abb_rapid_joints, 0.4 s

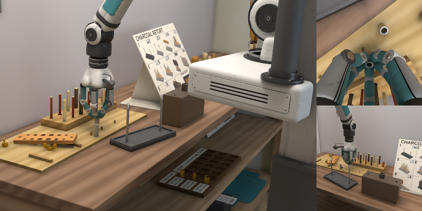R joints -8 49 98 0 33 -6, 602 75 66, 0 0 -100, 97 24 0, 9, tips 0 -13 147, 13 -4 146, 8 10 146, -7 9 147, -12 -4 146. Torso joints 745. Base. Camera -531 1188 580, 60 -75 -29, -77 -64 6
MoveAbsJ [-7.8,48.7,98.0,0.3,33.3,-6.4], vmax, fine, tool0;
g_MoveTo 8.8;
Set_thumb [0.0,-12.7,146.6];
Set_index [12.5,-3.9,146.3];
Set_middle [8.0,10.1,146.2];
Set_ring [-6.9,9.5,146.5];
Set_little [-11.9,-4.0,146.4];
Set_torso [745.1];
Set_base [0.0,0.0,0.0];

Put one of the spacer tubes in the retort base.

MoveAbsJ [-3.7,35.7,110.2,0.1,34.0,-7.6], vmax, fine, tool0;
g_MoveTo 0.0;
Set_thumb [0.0,-1.8,140.5];
Set_index [-1.8,0.0,137.8];
Set_middle [-0.8,-2.0,137.2];
Set_ring [2.2,-3.3,137.6];
Set_little [2.1,0.9,137.3];
